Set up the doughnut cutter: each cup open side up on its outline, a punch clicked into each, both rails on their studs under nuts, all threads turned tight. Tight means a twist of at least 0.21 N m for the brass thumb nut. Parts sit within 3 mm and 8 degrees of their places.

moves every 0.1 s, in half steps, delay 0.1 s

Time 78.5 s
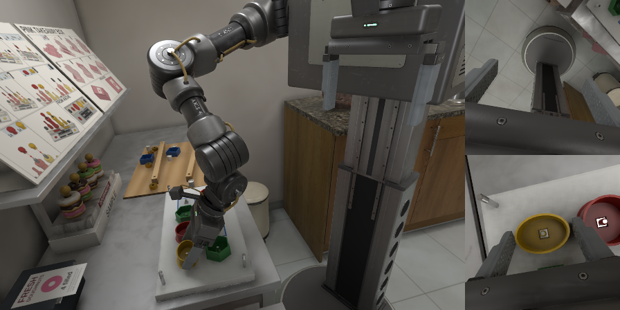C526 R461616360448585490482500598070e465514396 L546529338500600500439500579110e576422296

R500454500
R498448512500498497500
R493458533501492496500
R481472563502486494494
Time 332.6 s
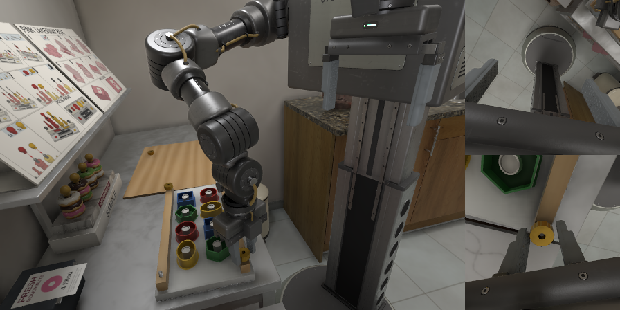C526 R497611351500600500569500573036e466508392 L546529338500600500439500579110e577422297

R500498500500374500500
R500500500500376500500e506480490
R500500500500374500500e501492498
R502500501500374500500
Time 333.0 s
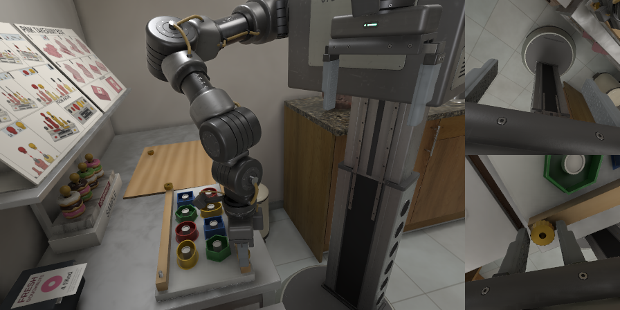C526 R497611351500600500493500600036e468503389 L546529338500600500439500579110e577422297

R500500500500372500500e500498500
R499500502500374500500e499500502
R500500500500374500500e496506505
R500500500500376500500e499500502
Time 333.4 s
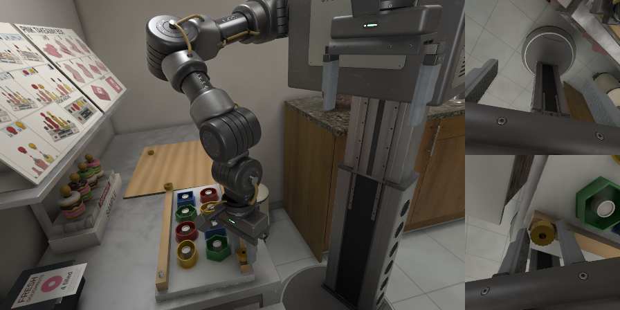C526 R497611351500600500421500561036e468503389 L546529338500600500439500579110e577422297

R500500500500374500500e500500500
R500498500500376500500e499498502
R500500500500374500500e501496498
R502500501500374500500e500500500
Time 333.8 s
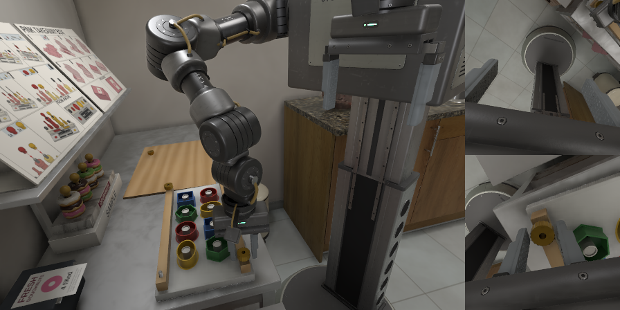C526 R497611351500600500401500484036e468503389 L546529338500600500439500579110e577422297

R500500500500374500500e500498500
R500500500500374500500e499500502
R500500500500380500500e499502502
R502500501500394500500
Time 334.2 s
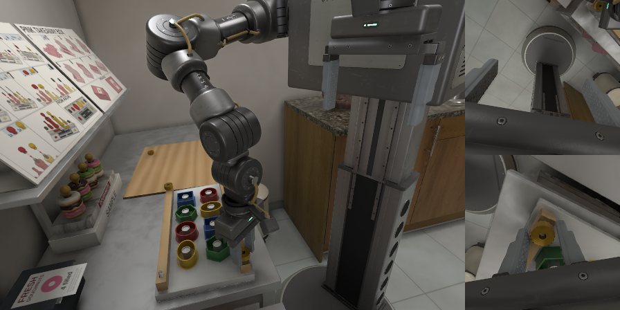C526 R497611351500600500445500416036e468503389 L546529338500600500439500579110e577422297

R502500501500418500500
R500498500500454500500
hold
hold
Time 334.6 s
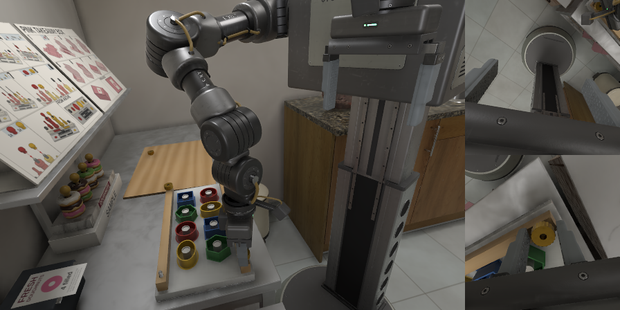C526 R497611351500600500489500401036e469501388 L546529338500600500439500579110e577422297

R500500500500500500487
hold
hold
hold
hold
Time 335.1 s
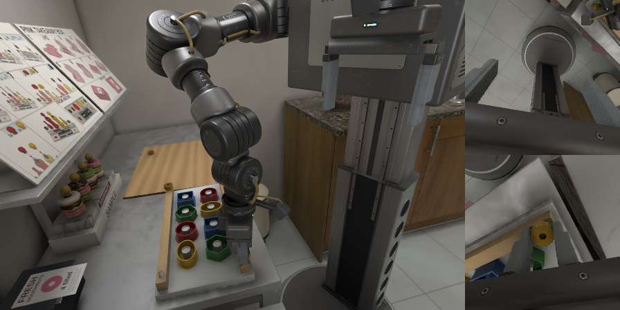C526 R497611351500600500490500401026e469501388 L546529338500600500439500579110e577422297

hold
R500500500500508500496
R500500500500532500500
R500500500500560500500
R500500500500592500500
